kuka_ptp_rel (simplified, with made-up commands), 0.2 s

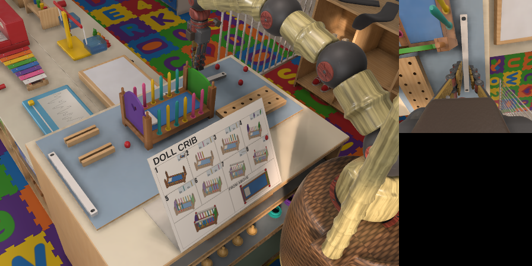R joints 1 63 11 39 0 66 -91, 862 -17 118, 1 0 -100, 100 0 1, 18. Torso joints 231. Base. Camera -225 736 1037, 58 -42 -70, -55 -84 5

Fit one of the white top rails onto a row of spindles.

PTP_REL {A1 0.04, A2 1.84, A3 0.39, A4 -0.69, A5 0.00, A6 -1.54, A7 -0.05}
GRIP(40.0)
